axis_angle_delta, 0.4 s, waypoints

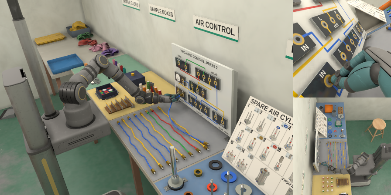R 624 -8 86, 99 -2 -11, -2 -100 0, 0, tips 12 37 104, 19 36 103, 4 36 104. Base. Camera -108 -1256 881, 35 81 -48, 88 -45 -12

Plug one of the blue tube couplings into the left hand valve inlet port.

position: 0.3 -0.4 0.2; rotation: -0.29 -0.88 0.37 1.1; thumb: 0.2 0.5 -0.3; index: -0.2 -0.1 -0.1; middle: 0.0 0.2 0.0
base: 0.0 0.0 0.0
